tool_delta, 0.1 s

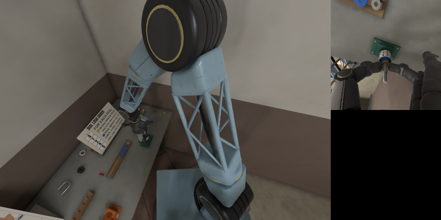R -133 732 405, 18 98 1, 3 -2 100, 12, tips 0 -20 158, 30 101 174, 0 15 160, -30 102 174. Base. Camera 820, 0 76 65, 100 0 0

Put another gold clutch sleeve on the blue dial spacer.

R500500502500500500488t500504498i500500500m500492496r500506495 B500500500
